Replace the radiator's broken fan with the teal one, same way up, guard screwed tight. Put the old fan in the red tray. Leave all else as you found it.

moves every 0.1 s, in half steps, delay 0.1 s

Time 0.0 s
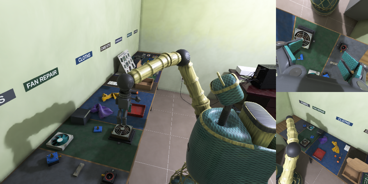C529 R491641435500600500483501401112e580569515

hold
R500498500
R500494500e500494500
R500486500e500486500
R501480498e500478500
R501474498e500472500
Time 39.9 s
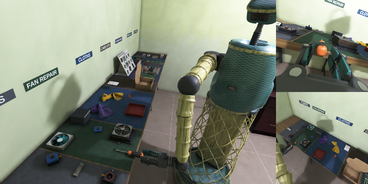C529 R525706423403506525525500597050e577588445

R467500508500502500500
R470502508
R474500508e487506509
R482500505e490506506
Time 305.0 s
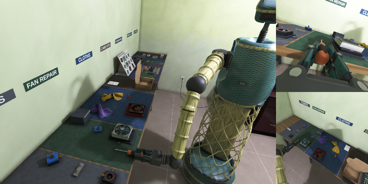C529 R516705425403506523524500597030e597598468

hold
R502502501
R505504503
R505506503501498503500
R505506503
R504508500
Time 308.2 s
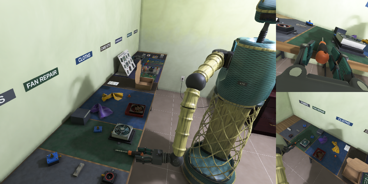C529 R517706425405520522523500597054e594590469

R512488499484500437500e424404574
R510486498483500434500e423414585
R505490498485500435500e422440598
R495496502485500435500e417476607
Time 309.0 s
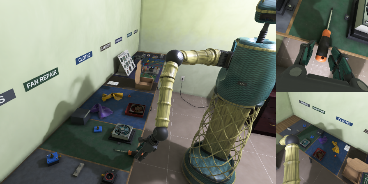C529 R517704426460591510523499597054e563569505

R476504508487498449500e461572572
R483502507491498464500
R490504506493500477500
hold
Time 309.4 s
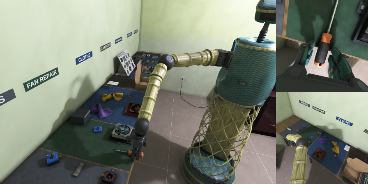C529 R512704427495600502522499597054e555581519

hold
R502498501498500499500
hold
R499500502500500500500
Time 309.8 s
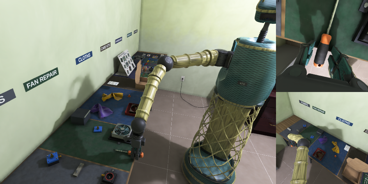C529 R512704427500600500523500597054e555583521

R500500500502500501460
R501498498500500500460
R503498499500500500460
R502498501500500500467
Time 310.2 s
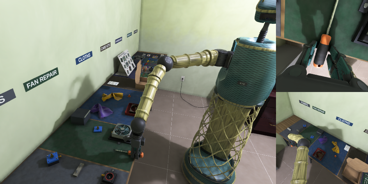C529 R512705427500600500523500597033e555583521

hold
hold
hold
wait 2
R500490500
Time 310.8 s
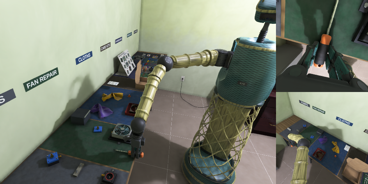C529 R512705427500600500523500597032e555583520

R500476500
R503454499
R503436499
R501422498
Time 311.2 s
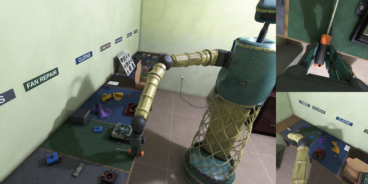C529 R512700427500600500523500597032e554580522

R500420500e495454520
R503430499e495466520
R502444501
R503460499
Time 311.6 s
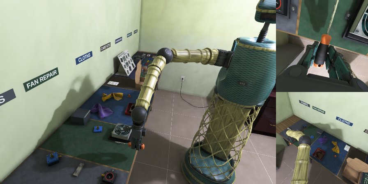C529 R512684427500600500523500597032e553570526

R501472498
R501488498
hold
hold
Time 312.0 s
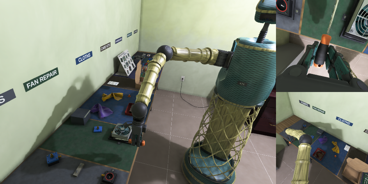C529 R512678427500600500523500597032e553567527

B500500499
B499500493
B497500482
B495500469
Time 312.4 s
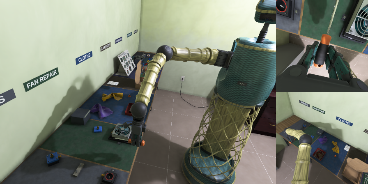C529 R511678428500600500523500597032e553567528

R499496506 B494500457
R498496508 B492500446
R500498504 B490501437
B489501430
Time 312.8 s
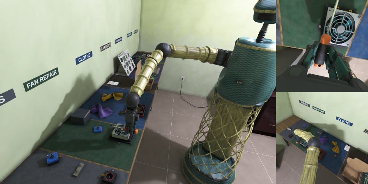C529 R499678458500600500535500594032e553567552

R503496504 B488501425
B488501423
B488501423
B488501426
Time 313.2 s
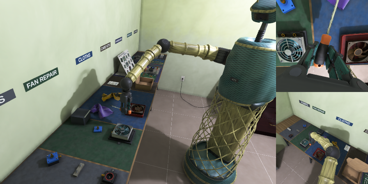C529 R488678515500600500555500584032e561567595

B489501431
R502498496502502501500 B490501437
R502498496 B492501445
B493500456
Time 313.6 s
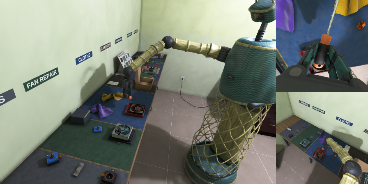C529 R489678570500600500571500570032e577567632

R500498496 B495500468
R499498493 B497500481
R499498493502498501500
R500500491
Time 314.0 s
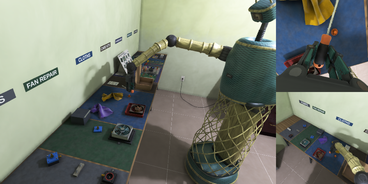C529 R493678595500600500578500562032e587567649

hold
hold
hold
hold
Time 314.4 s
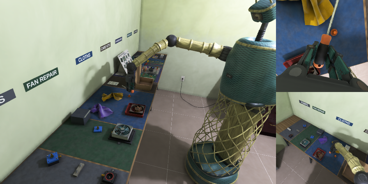C529 R493678595500600501578500563032e587566648

hold
R505498509502492501500
R510498525503482499500
R517498548504466497500
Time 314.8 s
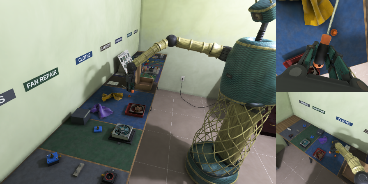C529 R493678595499600501576500565032e587566649

R521500566506452496500
R524500578509444495500
R527500577509442495500e522502555
R524510574507450495500e522508551
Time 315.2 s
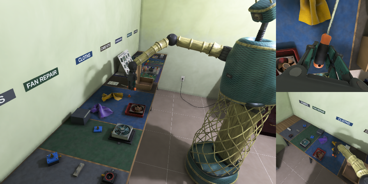C529 R497679608501600505552495586032e591565657

R521530566505462494500
R515552552504476495500
R510566538503490499500
R509568531
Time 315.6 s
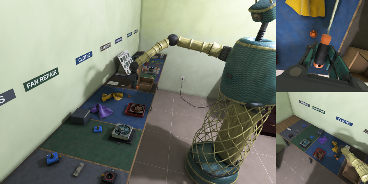C529 R502685623503600509524490597032e594568665

R508558526e503534508
R505540518
R504524511
R503508504
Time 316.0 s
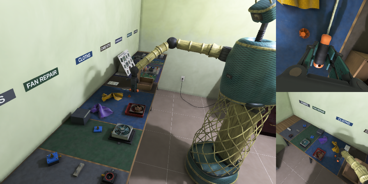C529 R503698629502599510523490597032e594575666

hold
hold
hold
hold
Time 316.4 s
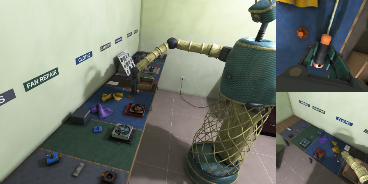C529 R503699629502599510523490597032e594576666

R500500500
R500500500
R501502503
R500504504
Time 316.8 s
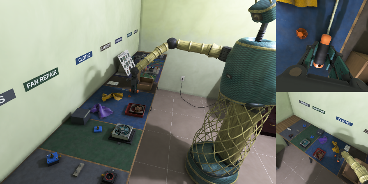C529 R503699629502599510523490597032e594576666

R499506506499500502500
R500506504
R501506503
R500506500
